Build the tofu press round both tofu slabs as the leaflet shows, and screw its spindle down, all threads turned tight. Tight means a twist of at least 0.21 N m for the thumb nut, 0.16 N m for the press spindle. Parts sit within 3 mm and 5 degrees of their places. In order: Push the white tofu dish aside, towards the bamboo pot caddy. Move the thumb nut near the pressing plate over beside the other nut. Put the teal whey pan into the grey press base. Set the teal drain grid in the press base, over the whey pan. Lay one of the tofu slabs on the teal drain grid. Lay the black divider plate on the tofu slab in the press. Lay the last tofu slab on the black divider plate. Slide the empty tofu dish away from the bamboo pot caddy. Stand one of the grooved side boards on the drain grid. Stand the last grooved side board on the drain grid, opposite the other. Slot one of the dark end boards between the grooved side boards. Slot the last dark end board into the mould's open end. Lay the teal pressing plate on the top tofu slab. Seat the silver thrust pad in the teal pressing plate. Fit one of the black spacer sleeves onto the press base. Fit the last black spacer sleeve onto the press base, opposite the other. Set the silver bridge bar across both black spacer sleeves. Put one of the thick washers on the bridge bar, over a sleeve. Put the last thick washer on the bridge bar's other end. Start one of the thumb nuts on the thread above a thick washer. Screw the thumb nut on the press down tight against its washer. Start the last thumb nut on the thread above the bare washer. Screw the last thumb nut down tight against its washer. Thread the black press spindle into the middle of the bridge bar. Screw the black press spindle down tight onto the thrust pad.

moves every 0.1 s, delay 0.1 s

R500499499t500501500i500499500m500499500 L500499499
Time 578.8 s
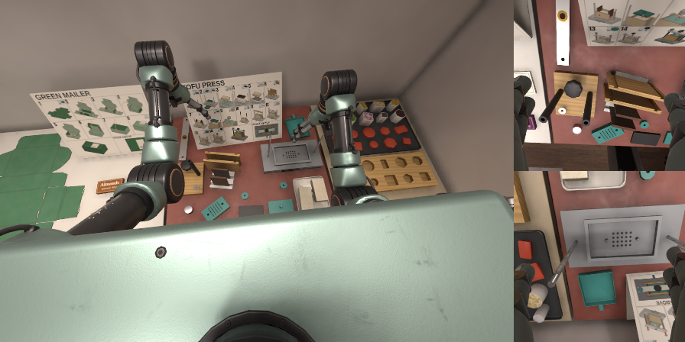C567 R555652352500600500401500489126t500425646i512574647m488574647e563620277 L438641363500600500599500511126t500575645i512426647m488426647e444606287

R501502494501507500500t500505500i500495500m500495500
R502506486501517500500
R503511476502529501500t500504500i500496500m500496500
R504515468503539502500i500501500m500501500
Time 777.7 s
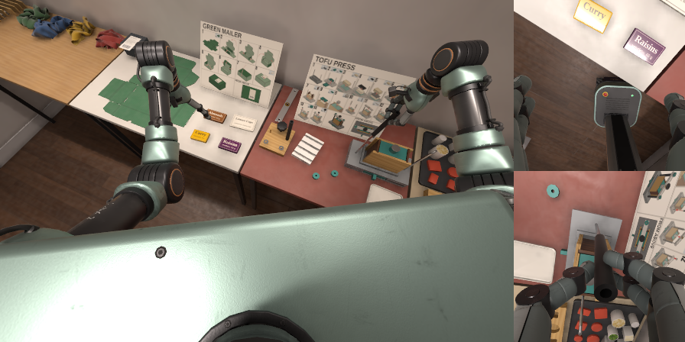C567 R617634357501600506514494599006t500489645i512512646m488512646e618593276 L438641363500600500599500511126t500575645i512426647m488426647e444606287

R497498501
R497498498
hold
hold
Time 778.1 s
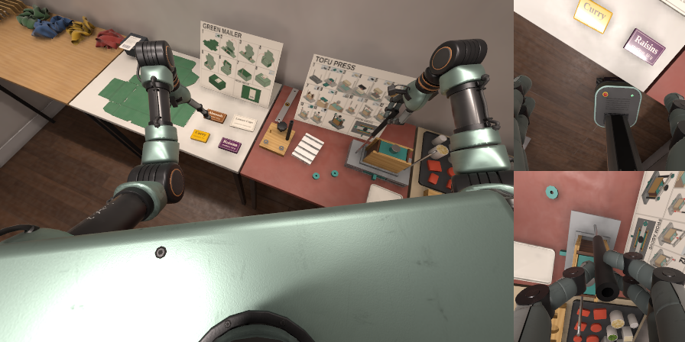C567 R617634358501600506514494599006t500489645i512512646m488512646e617594276 L438641363500600500599500511126t500575645i512426647m488426647e444606287

R499499498
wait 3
R498498499
hold
hold
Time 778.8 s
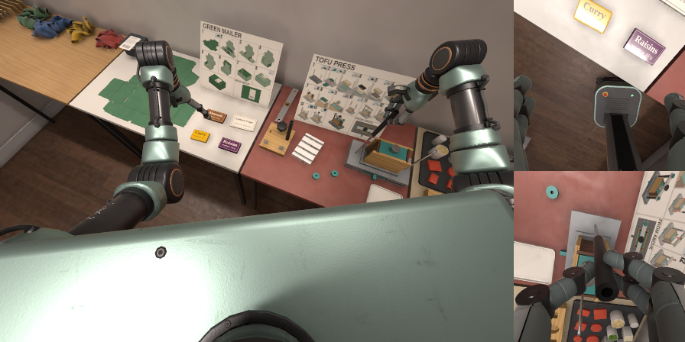C567 R616634358501600506514494599006t500489645i512512646m488512646e617594276 L438641363500600500599500511126t500575645i512426647m488426647e444606287

hold
R499499498
R498500498
R498500498
R499501498
R499501498
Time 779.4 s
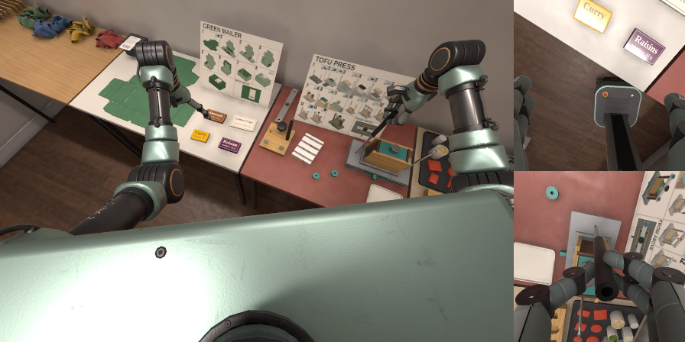C567 R616635358501600506514494599006t500489645i512512646m488512646e617594276 L438641363500600500599500511126t500575645i512426647m488426647e444606287

R499501498
hold
hold
hold
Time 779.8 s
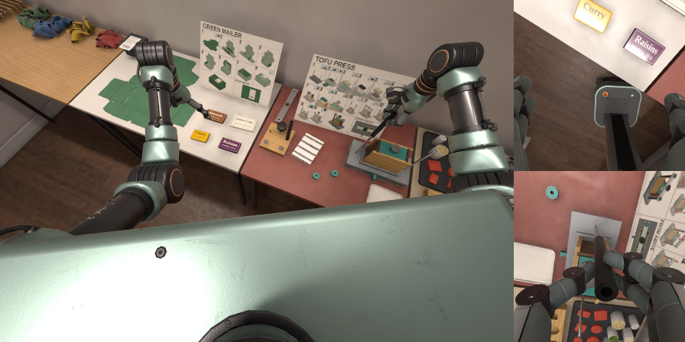C567 R616636357501600506514494599006t500489645i512512646m488512646e617594276 L438641363500600500599500511126t500575645i512426647m488426647e444606287

R499505498
R499512498
R499519499
R499524499
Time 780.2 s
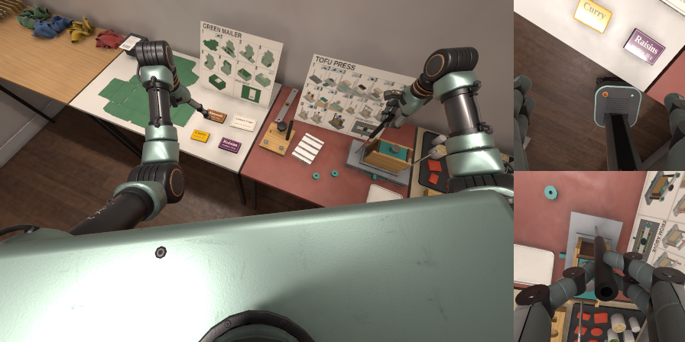C567 R616641358501600506514494599006t500489645i512512646m488512646e615596275 L438641363500600500599500511126t500575645i512426647m488426647e444606287

R499526499
R499525498
R499525498t500514494
R499526499
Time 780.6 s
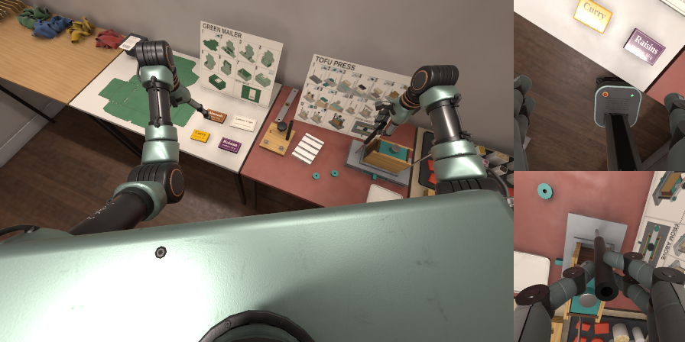C567 R616653357501600506514494599006t500489645i512512646m488512646e612601274 L438641363500600500599500511126t500575645i512426647m488426647e444606287

R499526499501500500500
R499526499
R499526498
R499523499
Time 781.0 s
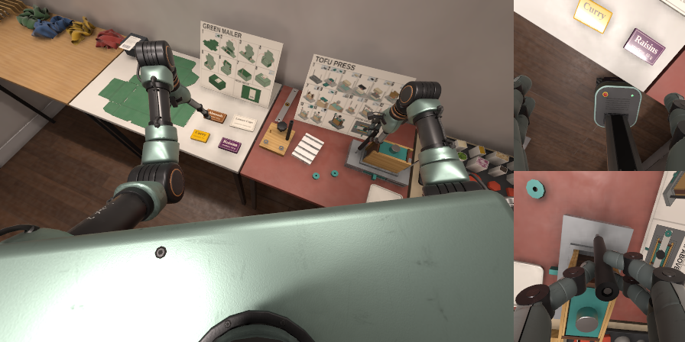C567 R616665358501600506514494599006t500489645i512512646m488512646e607604274 L438641363500600500599500511126t500575645i512426647m488426647e444606287

R498519499
R499513499
R499507498
hold
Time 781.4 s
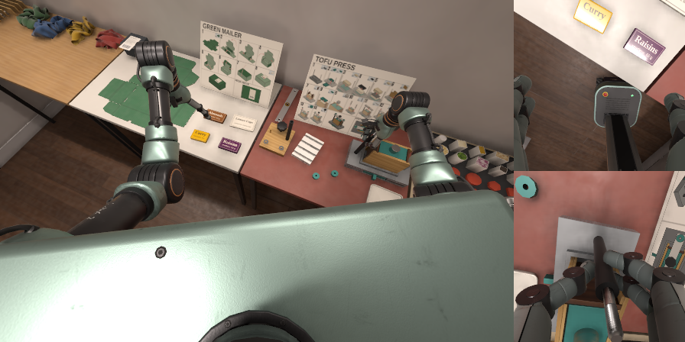C567 R616672358501600507514493599006t500490645i512512646m488512646e605606275 L438641363500600500599500511126t500575645i512426647m488426647e444606287

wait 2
Rt500510495i500492497m500491496
Rt500504499i500497499m500497499
R499499499t500499500i500501500m500501500
Rt500498500i500502500m500502500
Rt500497500i500503500m500503500
Rt500496500i500504500m500504500
Rt500488500i500511500m500511500
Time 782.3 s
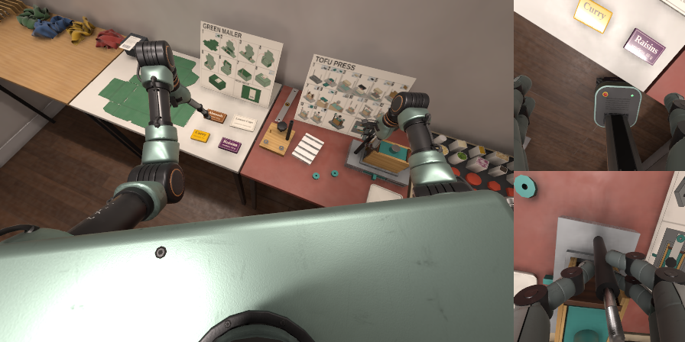C567 R616672358501600507514493599012t500487646i512515646m488515646e605606275 L438641363500600500599500511126t500575645i512426647m488426647e444605287

Rt500490500i500508500m500509500
Ri500505500m500505500
hold
hold
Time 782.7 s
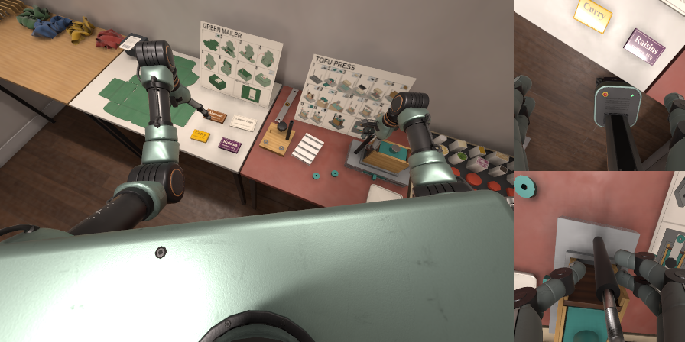C567 R616672358501600507514493599030t500476646i512523646m488523646e605606275 L438641363500600500599500511126t500575645i512426647m488426647e444605287

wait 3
R499497499
R499491499
R499483499
R499476498501500500500
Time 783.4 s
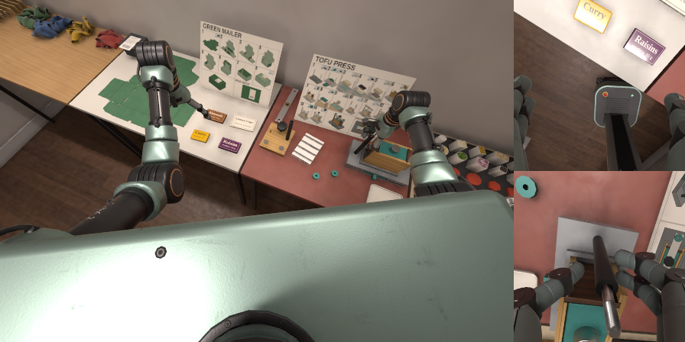C567 R616668358501600507514493599030t500476646i512523646m488523646e606605274 L438641363500600500599500511126t500575645i512426647m488426647e444606287

R499471498
R499467499
R498467499
R496467499500500498500
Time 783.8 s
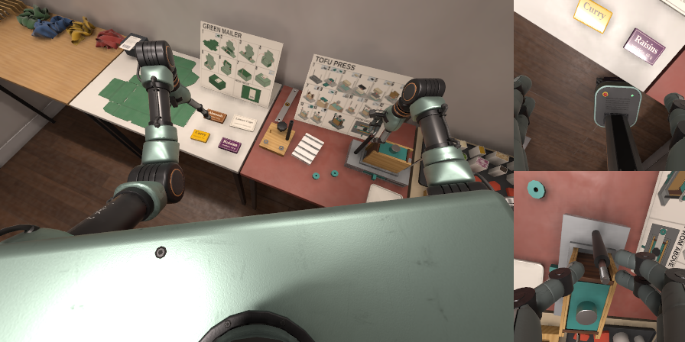C567 R616656358501600508514492599030t500476646i512523646m488523646e611602273 L438641363500600500599500511126t500575645i512426647m488426647e444606287

R491468501499500496500
R472478507499500498500
R453490513500501501500
R446498516500502503500
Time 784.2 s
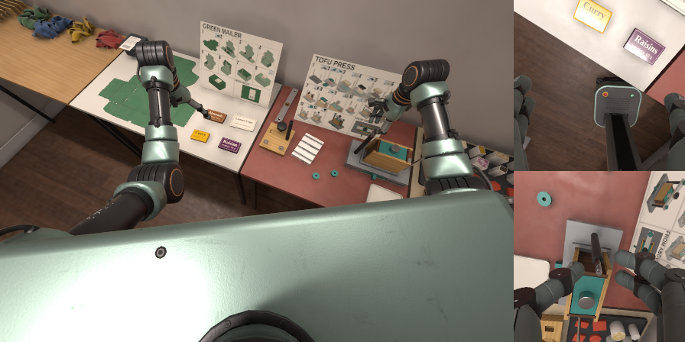C567 R605647361504600507515492599030t500476646i512523646m488523646e604604279 L438641363500600500599500511126t500575645i512426647m488426647e443606287

R445503515499502503500
R445506514499502503500
R445507514500503503500
R445507513500503503500
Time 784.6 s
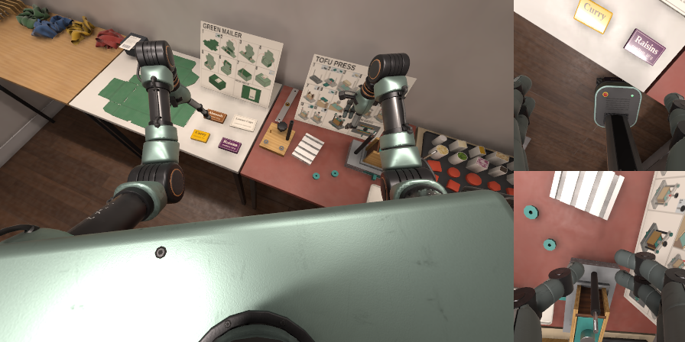C567 R582649368499600506519494598030t500476646i512523646m488523646e585610287 L438641363500600500599500511126t500575645i512426647m488426647e444606287

R446507512500502502500
R446507512500502502500
R446508512500502502500
R447509512
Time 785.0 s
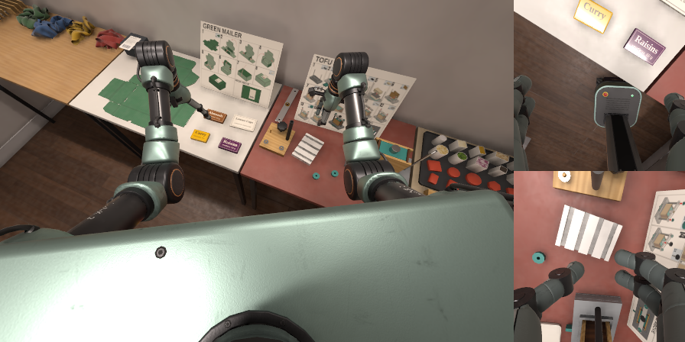C567 R558653374496600505522496597030t500476646i512523646m488523646e566611293 L438641363500600500599500511126t500575645i512426647m488426647e444606287

R449510513500500500500
R458510511498499499500
R472510507497498497500
R485507503498498497500
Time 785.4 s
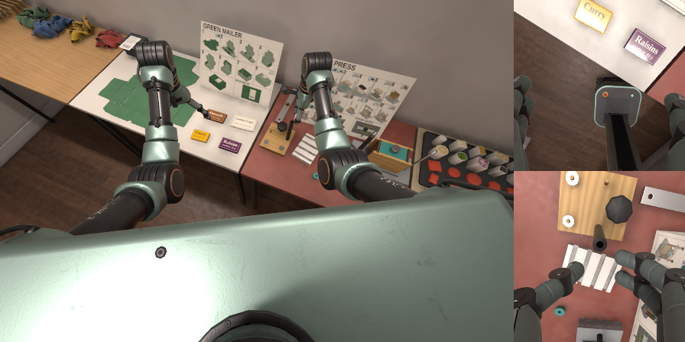C567 R540658379498600502521498598030t500476646i512523646m488523646e552606298 L438641363500600500599500511126t500575645i512426647m488426647e445606287

R495504500498498498500
hold
hold
hold
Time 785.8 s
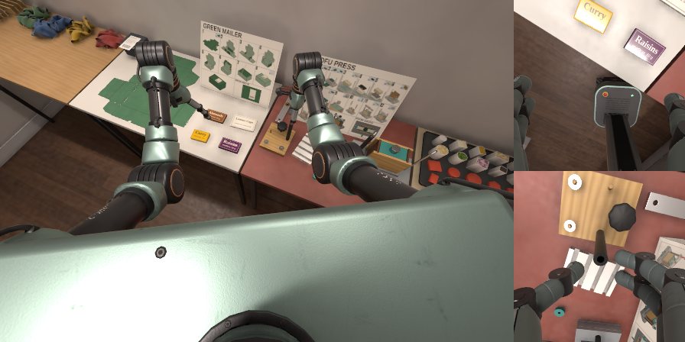C567 R538659379500600500519500598030t500476646i512523646m488523646e550605300 L438641363500600500599500511126t500575645i512426647m488426647e444606287

hold
hold
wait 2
R502500499
hold
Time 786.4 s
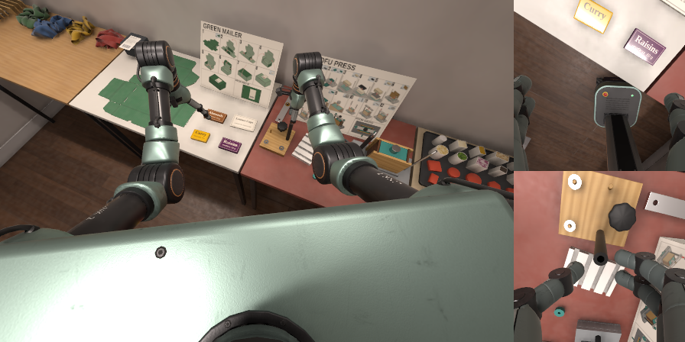C567 R539660379500600500519500598030t500476646i512523646m488523646e550605300 L438641363500600500599500511126t500575645i512426647m488426647e444606287

hold
hold
R499504498
R499511497
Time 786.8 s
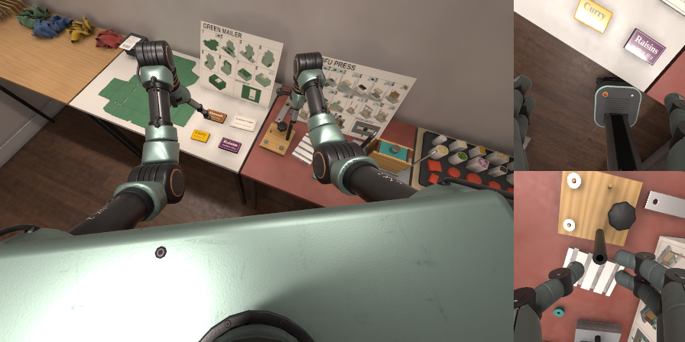C567 R539660379500600500519500598030t500476646i512523646m488523646e550605300 L438641363500600500599500511126t500575645i512426647m488426647e444606287

R500517497
R500520498500499500500
R500521499
R500520499
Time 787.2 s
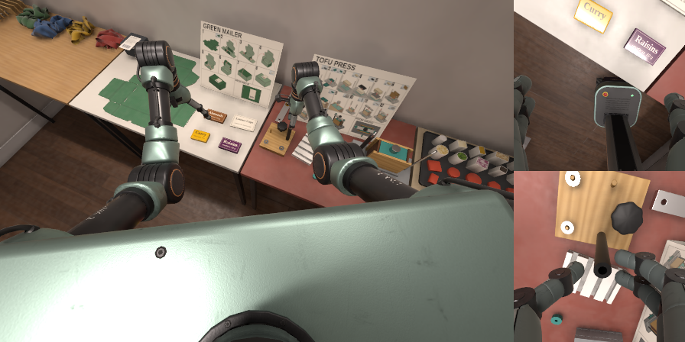C567 R539669379500600500518501598030t500476646i512523646m488523646e550605300 L438641363500600500599500511126t500575645i512426647m488426647e444606287

R500515499
R500510498
R500504499
hold
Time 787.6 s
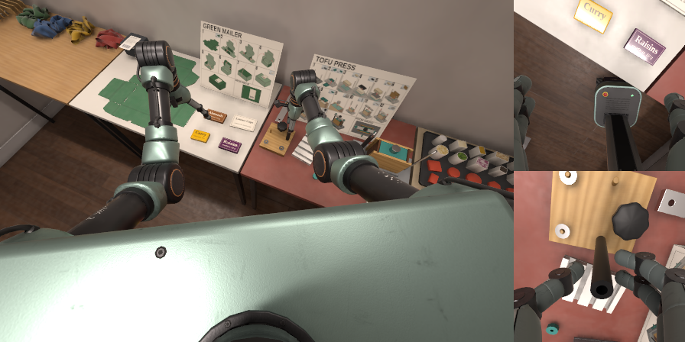C567 R539675379500600500518500598030t500476646i512523646m488523646e550604301 L438641363500600500599500511126t500575645i512426647m488426647e444606287

hold
hold
Rt500505500i500496500m500496500
hold
Rt500505500m500496500
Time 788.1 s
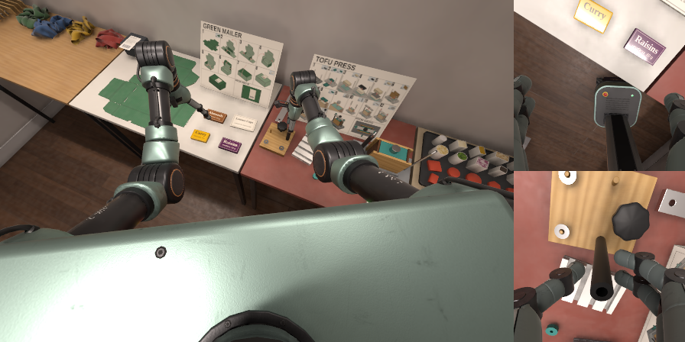C567 R539675379500600500518500598025t500479646i512521646m488521646e550604301 L438641363500600500599500511126t500575645i512426647m488426647e444606287

Rt500505500i500496500m500496500
Rt500505500i500496500m500496500
Rt500505500i500496500m500496500
Rt500505500i500496500m500496500
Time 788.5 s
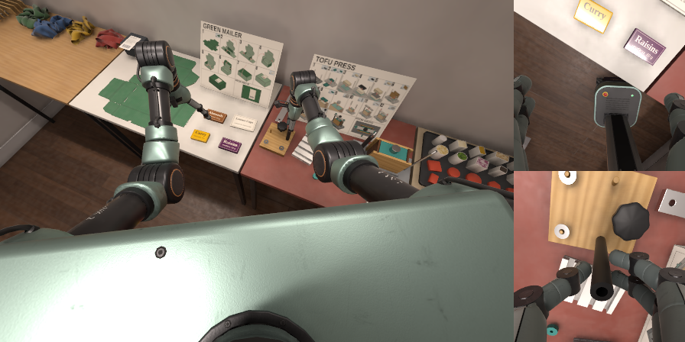C567 R539675379500600500518500598015t500485646i512516646m488517646e550604301 L438641363500600500599500511126t500575645i512426647m488426647e444606287

Rt500505500i500496500m500496500
Rt500505500i500496500m500496500
Rt500500499i500496500m500501500
Rt500503498i500499499m500498499
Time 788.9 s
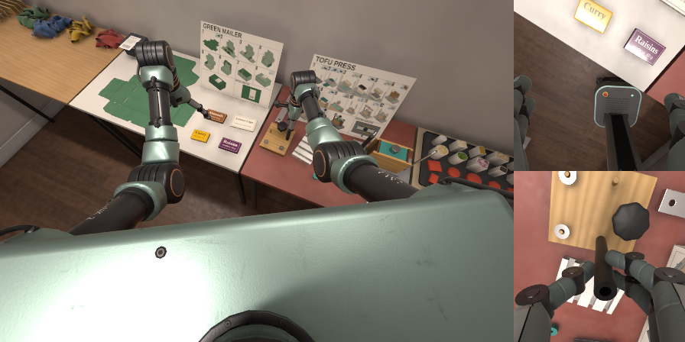C567 R539675379500600500518500598009t500488646i512513647m488515647e550604301 L438641363500600500599500511126t500575645i512426647m488426647e444606287

Rt500509496i500495498m500493498
Rt500515493i500491496m500489496
Rt500512495i500493497m500491497
Ri500492497
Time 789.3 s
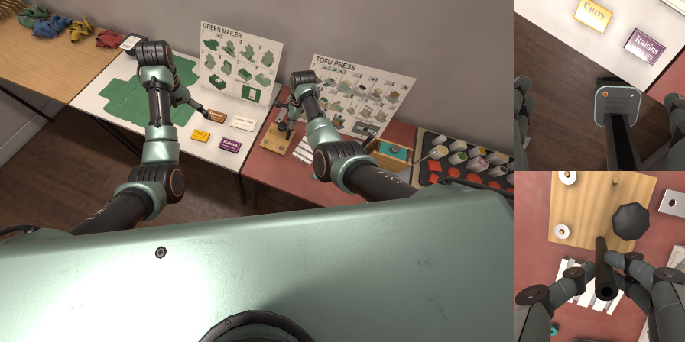C567 R539675379500600500518500598007t500490645i512513646m488514646e550604301 L438641363500600500599500511126t500575645i512426647m488426647e444606287

Rt500510496
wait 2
R500491498
R500482498
R500473498500502500500
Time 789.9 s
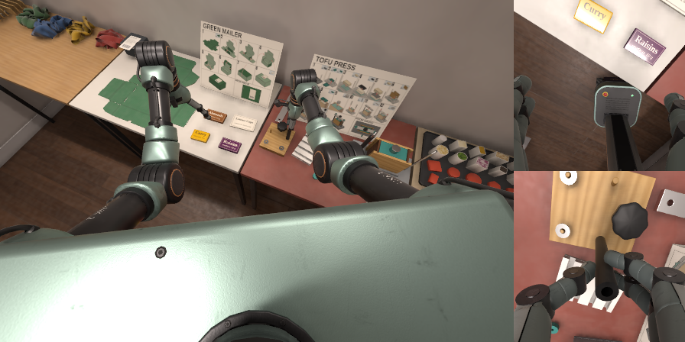C567 R539671379500600500518500598007t500490645i512513646m488514646e550605300 L438641363500600500599500511126t500575645i512426647m488426647e444606287

R503467498500506501500
R517460498500515503500
R533459497500524503500t500511495i500491497m500490496
R545465496500525503500t500513494i500490496m500489495
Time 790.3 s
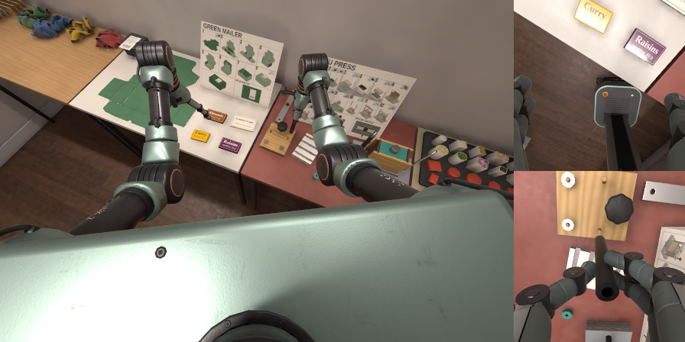C567 R546655379497600501539500592006t500490645i512513646m488514646e556606299 L439641363500600500599500511126t500575645i512426647m488426647e445606287

R551471495500522502500t500514493i500489496m500488495
R553474494500519501500
R554474493501518501500
R554474491501517501500
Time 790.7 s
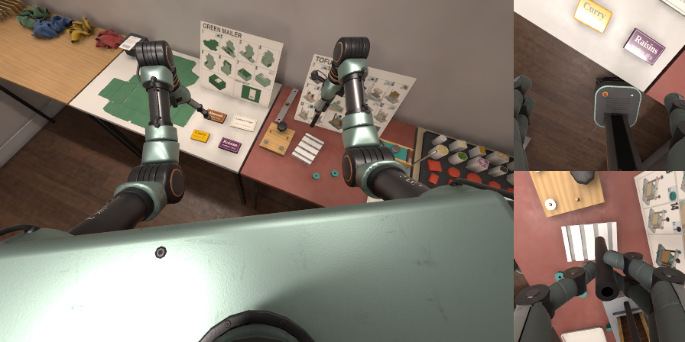C567 R568644377495600503565501576006t500490645i512512646m488513646e573606297 L438641363500600500599500511126t500575645i512426647m488426647e444606287

R554475489501517501500
R552476489502516501500
R553476487502517501500
R552477485501517501500
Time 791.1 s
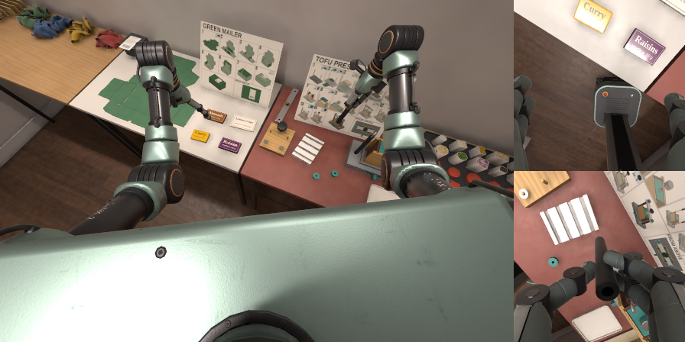C567 R592633372495600507582500557006t500490645i512512646m488513646e594602293 L438641363500600500599500511126t500575645i512426647m488426647e444606287

R552478483500517501500
R552479480499517500500
R552481478498518499500
R551485475497520499500
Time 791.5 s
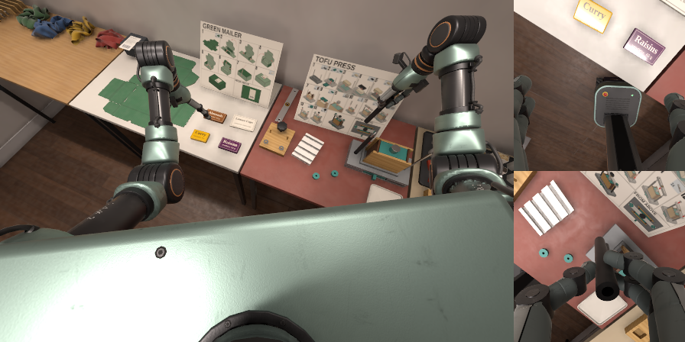C567 R615625365497600507594501534006t500490645i512512646m488513646e613592285 L438641363500600500599500511126t500575645i512426647m488426647e444606287

R551488473497521498500
R550492473496521497500
R550494472496522497500
R549497472496524497500
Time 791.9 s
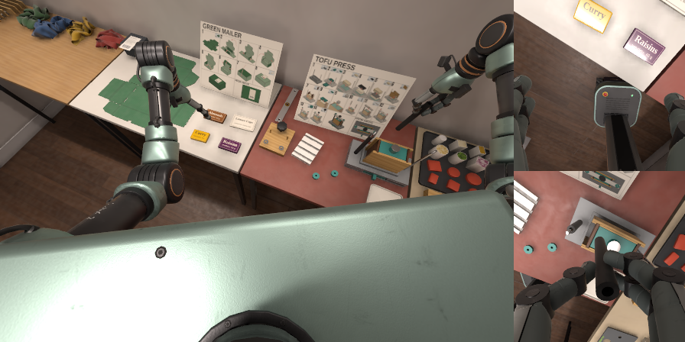C567 R637622354501600502600499502006t500490645i512512646m488513646e626580275 L438641363500600500599500511126t500575645i512426647m488426647e443606287

R551499471495526496500
R550503470496529496500
R547507471497530497500
R536508477500527498500
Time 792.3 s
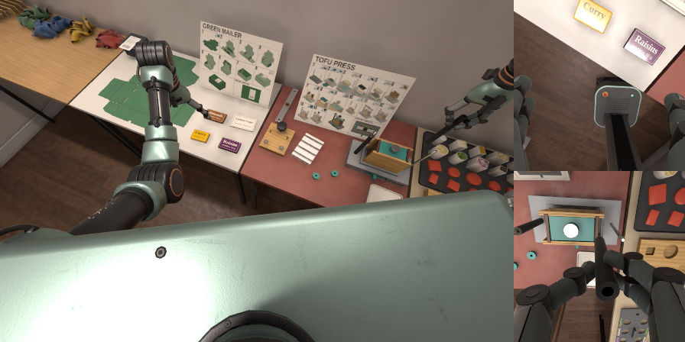C567 R659623342505600495592493460006t500490645i512512646m488513646e633571268 L438641363500600500599500511126t500575645i512426647m488426647e443606287

R523508484502523499500
R510505491503515500500
R501502496502508500500
R498500498
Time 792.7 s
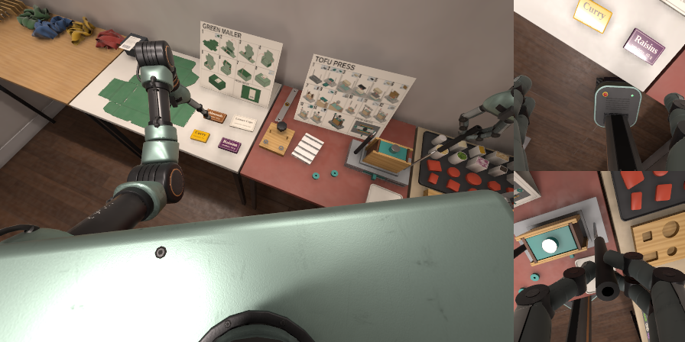C567 R666626338504600496579495439006t500490645i512512646m488513646e635567265 L438641363500600500599500511126t500575645i512426647m488426647e443605287

hold
R498498498501500500500
hold
R499498497
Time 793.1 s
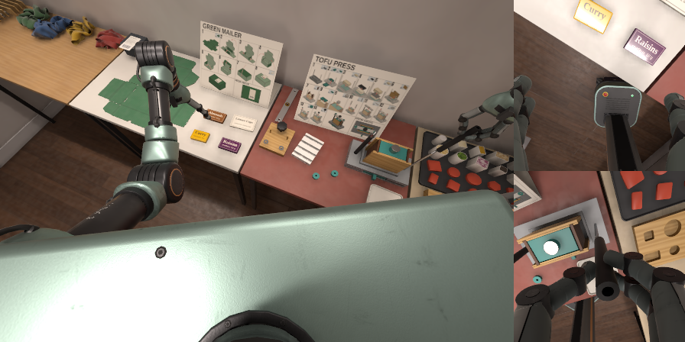C567 R666627338504600497578495438006t500490645i512512646m488513646e635566264 L438641363500600500599500511126t500575645i512426647m488426647e443605287

hold
Rt500513494i500488495
hold
R498498497
R497498496t500509497i500492497m500492497
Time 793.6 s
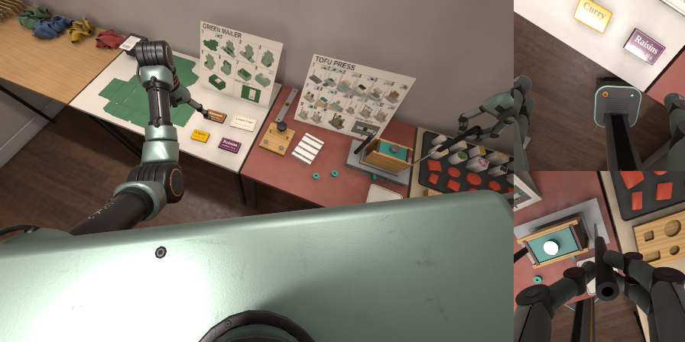C567 R666627338504600497578495438006t500490645i512512646m488513646e635566264 L438641363500600500599500511126t500575645i512426647m488426647e443605287

hold
hold
hold
hold
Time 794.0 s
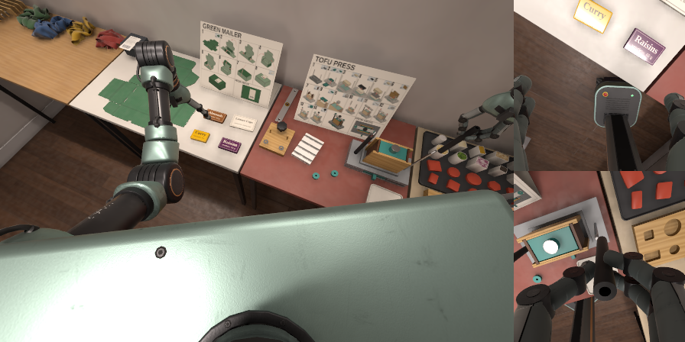C567 R666626338504600497578495438006t500489646i512512646m488513646e635565264 L438641363500600500599500511126t500575645i512426647m488426647e443606287

R498499499501500501500
R498500500503500502500
R498501499503500502500
R499502498502500502500
R499502498
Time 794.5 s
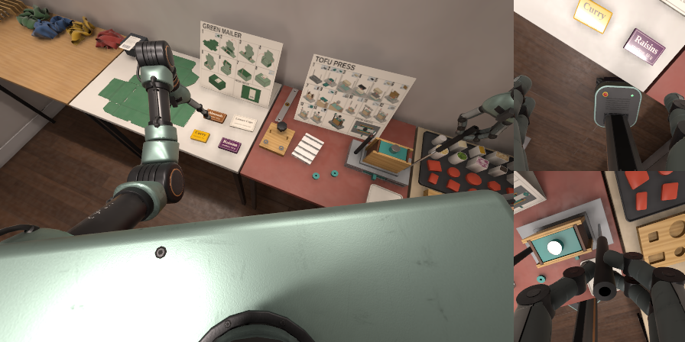C567 R665627338502600500579499438006t500489646i512512646m488513646e636564263 L438641363500600500599500511126t500575645i512426647m488426647e443605287

R498503498
R498504498
R498504498
R498504497
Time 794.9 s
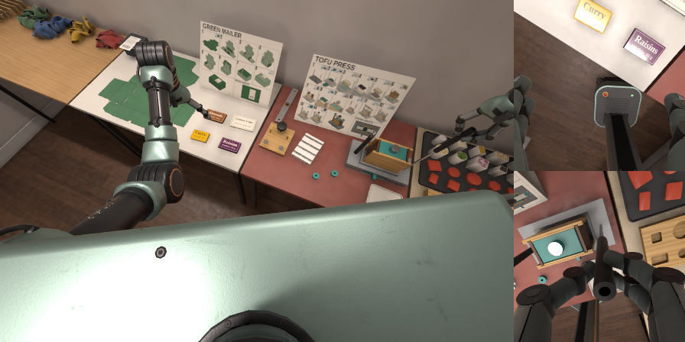C567 R665630339501600501579500438006t500489646i512512646m488513646e635566264 L438641363500600500599500511126t500575645i512426647m488426647e443605287

R499503497
R499503497
R498504498
R498504498
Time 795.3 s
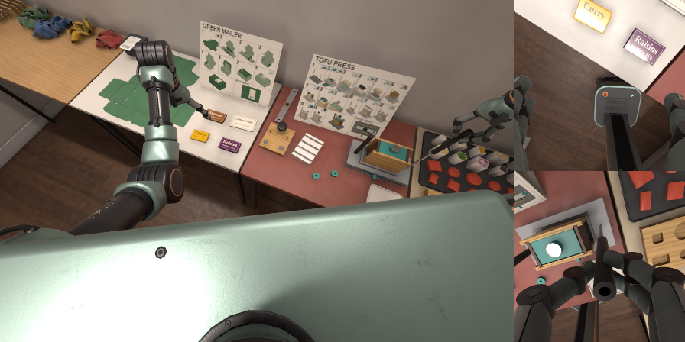C567 R665632338501600501579500438006t500489646i512512646m488513646e635568264 L438641363500600500599500511126t500575645i512426647m488426647e443606287

R499503498
R499503498
R498504498
hold
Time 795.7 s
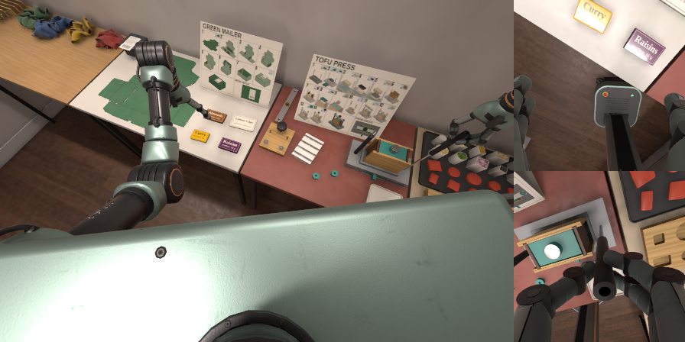C567 R665634338501600501579500438006t500489646i512512646m488513646e634569264 L438641363500600500599500511126t500575645i512426647m488426647e443605287

hold
hold
R499505498
R499512498
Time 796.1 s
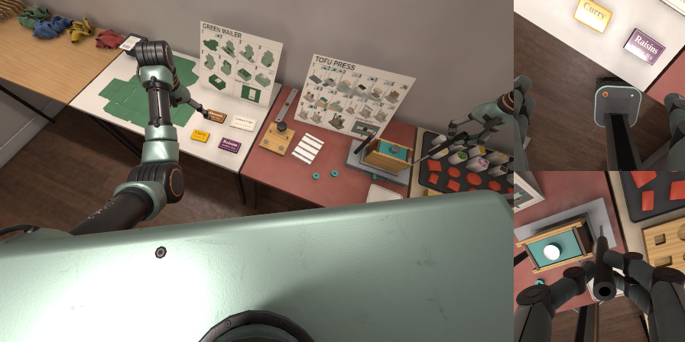C567 R665635338501600501579500438006t500489646i512512646m488513646e634570264 L438641363500600500599500511126t500575645i512426647m488426647e443605287

R498520498
R499523498
R498526498
R498526498
